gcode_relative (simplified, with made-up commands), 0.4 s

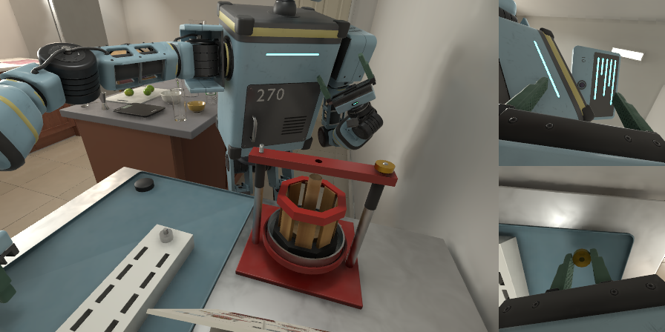R 439 -683 942, 0 0 -100, -35 -94 0, 29. L 193 113 1234, -18 -58 79, 57 59 56, 110. Base. Camera 803 -381 1337, -81 30 -50, 33 94 3

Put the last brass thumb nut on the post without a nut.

T1 G91 G1 X-1.1 Y25.5 Z25.0 A0.2 B-0.1 C16.9 S17.1
